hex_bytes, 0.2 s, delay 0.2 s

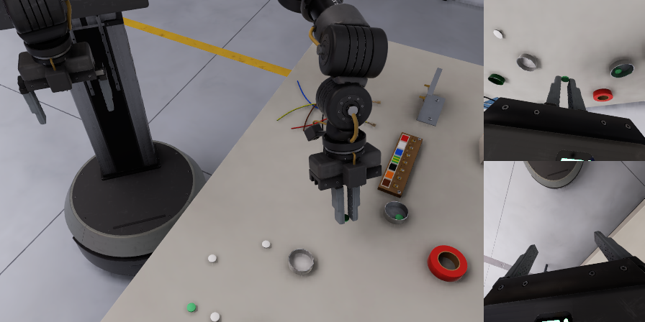R -309 531 591, 0 100 0, 96 0 28, 110. L 177 642 434, 12 91 -40, 96 0 28, 14. Camera 716, -1 75 66, 100 1 0

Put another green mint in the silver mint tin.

8008018008008008000008379E081F800800800E76
